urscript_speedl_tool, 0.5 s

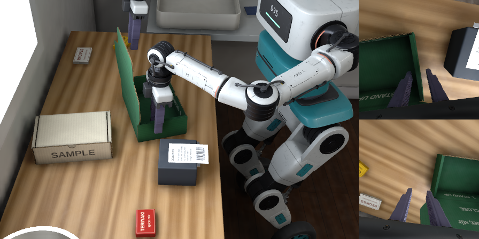R -135 853 1359, -11 99 -7, 28 -3 -96, 36. L -44 962 1063, -6 100 -1, 29 0 -96, 36. Base. Camera 1024, 2 66 75, 100 -3 0

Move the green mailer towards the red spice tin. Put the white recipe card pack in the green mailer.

speedl(in_tool([-0.146, -0.198, 0.029, 0.11, -0.37, 0.22]), a=5) # right
rq_move(73) # right
speedl(in_tool([-0.024, 0.176, -0.085, 0.03, -0.21, 0.11]), a=5) # left
rq_move(138) # left
set_base([0.000, 0.000, 0.000])
